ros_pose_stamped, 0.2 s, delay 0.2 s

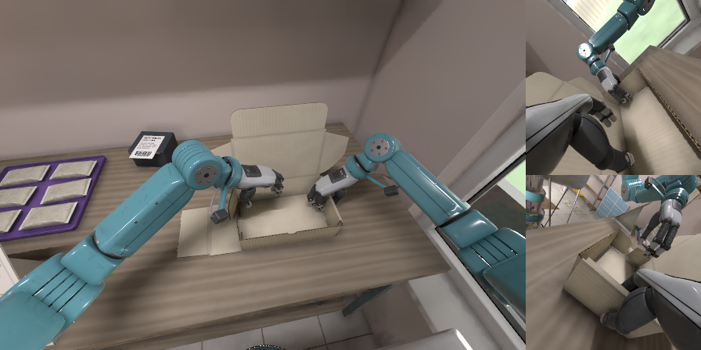R 466 -259 27, 0 0 -100, 11 99 0, 7, tips 16 33 124, 21 52 125, 4 58 124. L 473 -79 108, 16 -9 -98, -23 96 -12, 60, tips 15 -9 125, 21 -84 125, 4 -84 125. Base. Head -11 48. Camera 147 -16 557, 66 -13 -74, -20 -98 0
right_pose: {position: {x: 0.4664, y: -0.2594, z: 0.0269}, orientation: {x: 0.056, y: 0.998, z: 0.000, w: 0.001}}
right_gripper: {position: 0.0074}
right_thumb: {thumb_x: 0.0158, thumb_y: 0.0328, thumb_z: 0.1242}
right_index: {index_x: 0.0213, index_y: 0.0522, index_z: 0.1250}
right_middle: {middle_x: 0.0043, middle_y: 0.0583, middle_z: 0.1238}
left_pose: {position: {x: 0.4731, y: -0.0794, z: 0.1076}, orientation: {x: -0.122, y: 0.988, z: -0.053, w: 0.074}}
left_gripper: {position: 0.0599}
left_thumb: {thumb_x: 0.0154, thumb_y: -0.0094, thumb_z: 0.1246}
left_index: {index_x: 0.0209, index_y: -0.0844, index_z: 0.1250}
left_middle: {middle_x: 0.0044, middle_y: -0.0843, middle_z: 0.1253}
base: {forward: 0.0000, left: 0.0000, turn_left: 0.000}
head: {pan: -0.199, tilt: 0.834}

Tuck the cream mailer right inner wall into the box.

right_pose: {position: {x: 0.4663, y: -0.2592, z: 0.0274}, orientation: {x: 0.056, y: 0.998, z: 0.000, w: 0.001}}
right_gripper: {position: 0.0000}
right_thumb: {thumb_x: 0.0145, thumb_y: 0.0414, thumb_z: 0.1216}
right_index: {index_x: 0.0206, index_y: 0.0444, index_z: 0.1219}
right_middle: {middle_x: 0.0040, middle_y: 0.0586, middle_z: 0.1242}
left_pose: {position: {x: 0.4690, y: -0.0782, z: 0.1186}, orientation: {x: -0.149, y: 0.986, z: -0.066, w: 0.042}}
left_gripper: {position: 0.0601}
left_thumb: {thumb_x: 0.0155, thumb_y: -0.0100, thumb_z: 0.1251}
left_index: {index_x: 0.0209, index_y: -0.0846, index_z: 0.1250}
left_middle: {middle_x: 0.0042, middle_y: -0.0843, middle_z: 0.1254}
head: {pan: -0.198, tilt: 0.834}
